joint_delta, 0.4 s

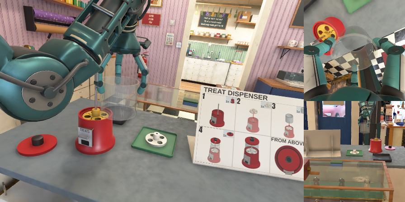R joints 13 45 94 31 -108 148, 587 -64 277, 0 0 -100, -80 -61 0, 103, tips 0 -61 153, 51 30 153, -52 30 153. Torso joints 777. Base. Camera 184 -288 410, 90 28 -35, 34 -93 12

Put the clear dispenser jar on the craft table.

R526392465474633445485t500514500i476487497m524487497 B500500500
